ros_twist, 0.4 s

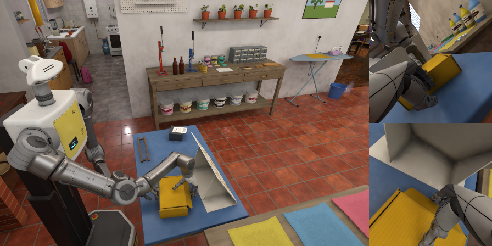R 654 -21 844, -52 -5 -85, 85 9 -52, 104, tips 9 -10 133, 25 112 135, 7 110 135, -11 113 131. L 475 -52 818, 41 1 -91, -91 -1 -41, 24, tips 15 -30 134, 25 -71 135, 6 -71 135, -11 -71 132. Base. Camera 646 -816 1821, 2 84 -54, 100 -2 0

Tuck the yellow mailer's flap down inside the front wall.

right_twist: {linear: {x: 0.004, y: 0.001, z: -0.003}, angular: {x: 0.00, y: 0.00, z: 0.00}}
right_gripper: {position: 0.103}
right_thumb: {thumb_x: 0.000, thumb_y: 0.000, thumb_z: 0.000}
right_index: {index_x: -0.001, index_y: -0.006, index_z: 0.004}
right_middle: {middle_x: 0.000, middle_y: 0.002, middle_z: 0.001}
right_ring: {ring_x: 0.000, ring_y: 0.000, ring_z: 0.000}
left_twist: {linear: {x: 0.000, y: -0.001, z: -0.001}, angular: {x: 0.00, y: 0.00, z: 0.00}}
left_gripper: {position: 0.026}
left_thumb: {thumb_x: 0.000, thumb_y: 0.000, thumb_z: 0.000}
left_index: {index_x: 0.000, index_y: 0.000, index_z: 0.000}
left_middle: {middle_x: 0.000, middle_y: 0.000, middle_z: 0.000}
left_ring: {ring_x: 0.000, ring_y: 0.000, ring_z: 0.000}
cmd_vel: {linear: {x: 0.000, y: 0.000}, angular: {z: 0.000}}
